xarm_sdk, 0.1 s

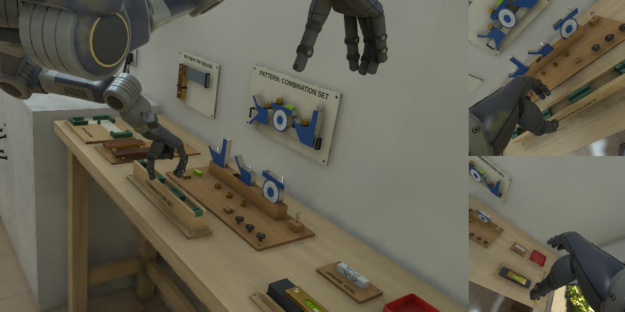R 411 -321 442, 0 0 -100, 100 0 0, 96, tips 15 -12 123, 21 106 124, 4 106 125, -13 107 122, -28 104 102. L 416 165 69, 0 0 -100, -100 0 0, 53, tips 15 -12 124, 24 -81 125, 6 -81 125, -10 -41 66, -21 -39 60. Base. Camera -96 -798 534, 56 75 -34, 82 -56 12
right.set_servo_cartesian([410.8, -320.8, 442.0, -179.9, 0.1, 90.0])
right.set_gripper_position(850)
right.move_thumb(15.0, -12.1, 123.1)
right.move_index(21.1, 105.7, 124.2)
right.move_middle(4.0, 106.3, 125.3)
right.move_ring(-12.5, 106.7, 121.6)
right.move_little(-28.1, 104.4, 102.2)
left.set_servo_cartesian([415.9, 164.8, 69.3, -179.8, 0.1, -90.0])
left.set_gripper_position(473)
left.move_thumb(14.7, -12.3, 124.1)
left.move_index(23.9, -80.6, 125.3)
left.move_middle(6.2, -80.8, 125.4)
left.move_ring(-9.8, -40.5, 66.3)
left.move_little(-21.0, -39.1, 60.0)
base.move(0.0, 0.0, 0.0)

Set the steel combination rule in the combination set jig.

right.set_servo_cartesian([410.9, -320.8, 442.0, -179.8, 0.1, 90.0])
left.set_servo_cartesian([415.9, 165.3, 56.0, -179.8, 0.1, -90.0])
left.set_gripper_position(471)
left.move_thumb(14.9, -12.3, 124.2)
left.move_index(23.7, -80.8, 125.5)
left.move_middle(6.4, -81.4, 125.1)
left.move_ring(-9.8, -40.5, 65.9)
left.move_little(-21.1, -39.1, 59.5)
